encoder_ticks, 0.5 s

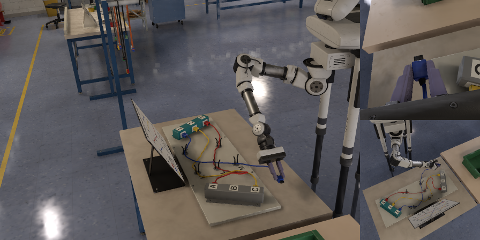R joints 18 109 -120 123 -132 0 43, 532 398 112, -14 80 -58, 99 17 0, 23. Torso joints 670. Base. Camera 955 1673 1080, -2 -89 -46, -99 6 -8
2251,3285,679,3449,545,2052,2533,23,670,0,0,2048

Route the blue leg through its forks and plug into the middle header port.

2372,3239,768,3435,560,2186,2581,0,670,0,0,2048
